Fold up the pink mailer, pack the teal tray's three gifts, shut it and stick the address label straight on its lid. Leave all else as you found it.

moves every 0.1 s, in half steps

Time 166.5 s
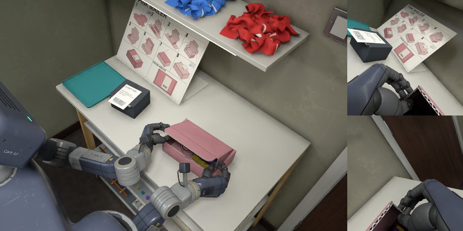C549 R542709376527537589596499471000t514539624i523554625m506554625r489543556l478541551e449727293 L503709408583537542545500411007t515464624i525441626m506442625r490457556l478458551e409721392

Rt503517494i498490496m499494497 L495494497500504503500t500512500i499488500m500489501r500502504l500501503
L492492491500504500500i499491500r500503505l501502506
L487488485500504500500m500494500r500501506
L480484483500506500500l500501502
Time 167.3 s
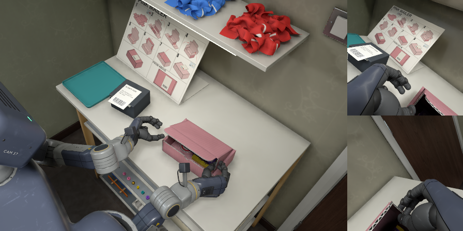C549 R542709376527537589596499472000t514539624i523555625m506553625r489543556l478541551e449727293 L492701405582551526525509404029t515475624i524431626m506431625r490459565l478461558e401722393

L452442502522534547500e503470556
L468442496523534549500e532454568
L493444485523532549500l501500501e566436568
L513450473525530547500e585426559
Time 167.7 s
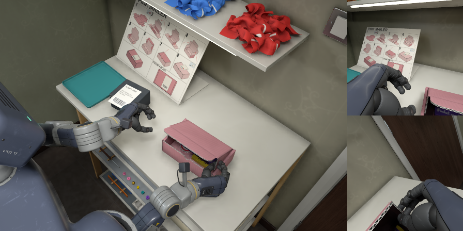C549 R542709376527537589596499472000t514539624i523554625m506553625r489543556l478541551e449727293 L487689403564575518493529405029t515475624i524431626m506431625r490459566l479461560e407712406

L521462472520526538500e578434539
L522472476515520530500e564468504
L520476477514518525500e563526435
L528484474515520530500e568548395
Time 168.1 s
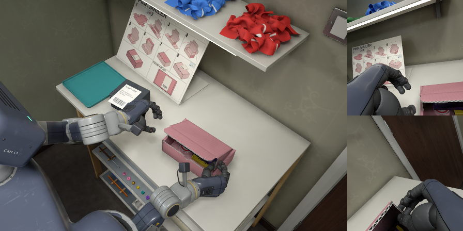C549 R542709376527537589596499472000t514539624i523554625m506553625r489543556l478541551e449727293 L491683397547586518470536412029t515475624i524431626m506431625r490459566l479461560e424706405

L551502459520524538500e573524404
L569514446522528541500e569492433
L574520445520526538500e557476462
L566524454515518527500e540476479
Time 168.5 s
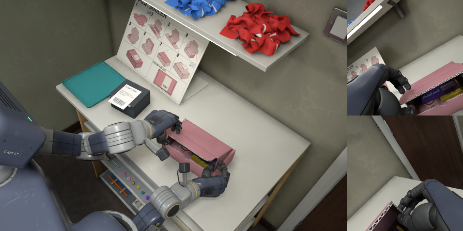C549 R542709376526537589596500472000t514539624i523554625m506553625r489543556l478541551e449727293 L505687386524594525443534425029t515475624i524431626m506431625r490459566l479461560e439707389

Ri498489496m500496497 L545528469508510512500
L526528481503504503500
L509522489
L500514494
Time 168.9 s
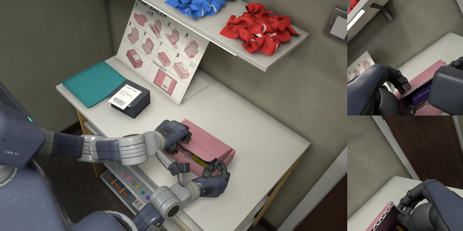C549 R542710376526537589596500472000t515539624i524554625m506553624r489543556l478541551e449727293 L511692383521594526440534428029t515475624i524431626m506431625r490459566l479461560e441706387

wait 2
Rt503517493m500496499
Lm500500501
Rt502511496i498493497m500498499
Rt500502500i500499500m500500499
R497500500500500500500t500499500i500501500m500501499
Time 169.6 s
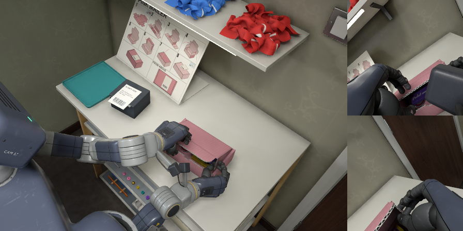C549 R542710376526537589596500472001t515539624i524555625m506553624r489543556l478541551e449727293 L511693383522594526440534428029t515475624i524431626m506431626r490459566l479461560e440707387

Rt500498500i500502500m500503500
Rt500497499i500503499m500504500
R499496498500496500500t500493500i500506500m500507501r500499501l500499501
R497494497500494500500t500486500i500515500m500515501r500498504l500499504 Lm501501499
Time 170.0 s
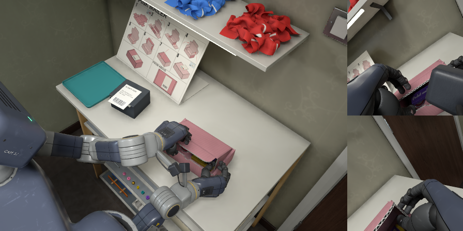C549 R541710376525537589596500473009t515535624i524559625m506558624r490543556l478541551e449727293 L511693383522594526440534428029t515475624i524431626m506431626r490459566l479461560e440707387

R495492491t500479500i499519500m500522501r500499503l500499503
R491490487500496500500t500477500i499523500m500520501r500499506l501499506
R484488482500494500500t500484500i499515500m500515501l501499504 Lm500501500
R488486476497492500500i500508500m500508500r500499505l501499504
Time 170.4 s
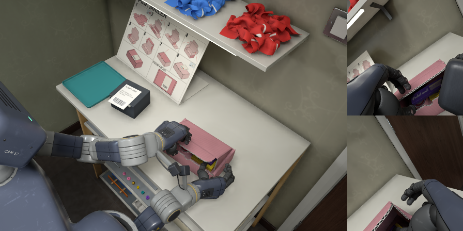C549 R540708374521537590597500477057t515511625i524584626m506582625r490541563l478539558e447726291 L511693383522594526440534428029t515475624i524431626m507431625r490459566l479461560e440707387

R499484472489486502500r500500502 Lm499501500
R514478470480476501500r500500502
R525472474474470501500
R533468477472468501500
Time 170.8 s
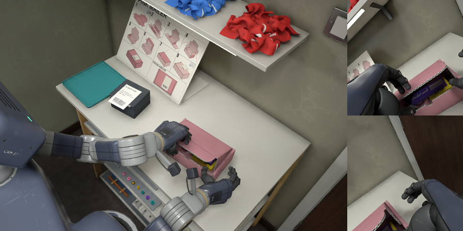C549 R542704368507549587600499493063t515508625i524585625m506586625r490540566l479539559e463730289 L511693383522594526440534428029t515475624i524431626m506431625r490459566l479461560e440707387

R535470483469466500500e682492463
R533472490467466499500e682466457
R533474495467468499500
R530476519465464499500 L492506497505498496500
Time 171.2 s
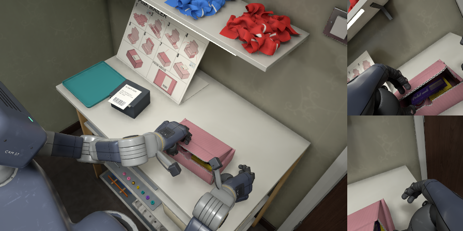C549 R549699365486569571598500519063t515508625i524585625m506586625r490540566l479539559e501724281 L511693383522594526440534428029t515475624i524431626m506431625r490459566l479461560e440707387

R526480549459458498500 L488518492509498492500
R522482568456456498500 L486524493511498491500
R517484575456456498500 L489522493511498491500
R515486576456456498500 L489522493511500491500
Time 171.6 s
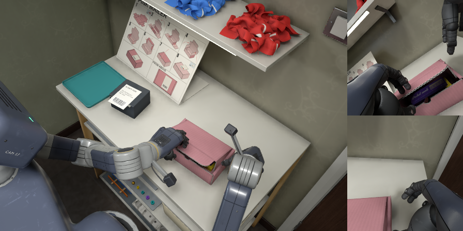C549 R554696377468587537587511549063t515508625i524585625m506586625r490540566l479539559e531702289 L509697381527590534443543430029t515475624i524431626m506431625r490459566l479461560e435712386

R512490576456456498500 L491520492509500492500
R491496576456456498500 L491520492506500495500
R463508577456456498500e514412606 L492520494505500496500
R437518577458456497500e493424611 L493518495
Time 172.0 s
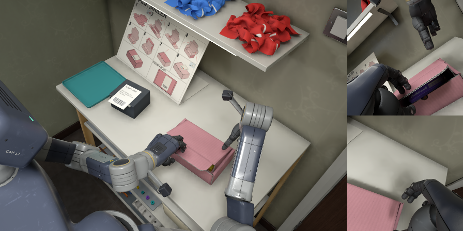C549 R551696392463593492565532569063t515508625i524585625m506586625r490540566l479539559e540680312 L508701380531587539446550433029t515475624i524431626m506431625r490459566l479461560e430716385

R423524576458458497500 L493518495
R428522564463464497500 L493518495
R442516547472472498500 L493518495
R463524524486484499500 L495518494
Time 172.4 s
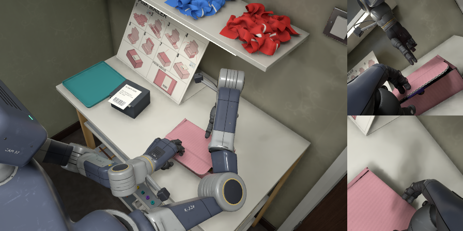C549 R537701405472586457545551573063t515508625i524585625m506586625r490540566l479539559e532668334 L507705379531587539446550433029t515475624i524431626m506431625r490459566l479461560e427717384

R477536504496494498500 L495520494
R488536495500500500500 L496528495
R495526497 L497538497
R497518497 L497540497e477512498
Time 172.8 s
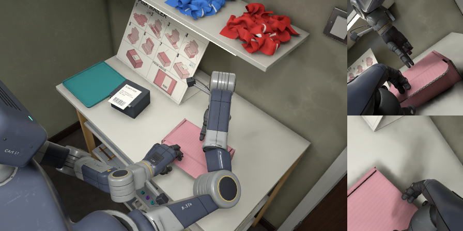C549 R534707406473586456544552573061t515508625i523583625m506585625r490540566l479539559e531672335 L506712378531587539446550433029t515475624i524431626m506431625r490459566l479461560e422720383

L499536498
Ri501504501 L501532502498500501500m501501499
Ri501505501 L503532503497500503500
Ri501506501m501502501 L504530505494500505500m501503500
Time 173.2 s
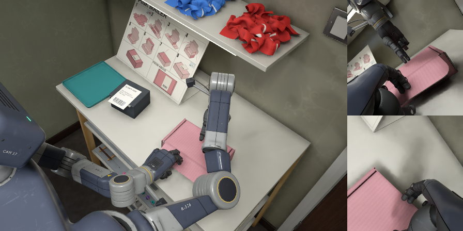C549 R534707406474586457544551574060t515508625i523582625m506584625r490540566l479539559e531672335 L506717378532586539446550433030t515475624i524430626m507431625r490459566l479461560e419722382

Ri501507500 L505528509491500508500i500503500m500501501
Ri501508500 L508524512491500508500m499499501
Rm501502501 L509518513492500509500i500504499
Ri501509500 L508516512492500509500
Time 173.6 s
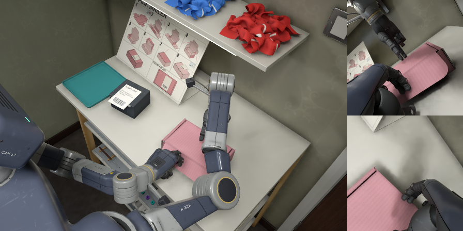C549 R534707406474586457545551574061t515508625i523583625m507585625r490540566l479539559e531672335 L507720379529589535444545431027t515475624i523434625m506432625r490459566l479461560e419722382

L505516509i501499501
Ri501509500m500503500 Li501497501
Ri501510499 Li501496502m500496502
Lt500498500i501497502m500498502
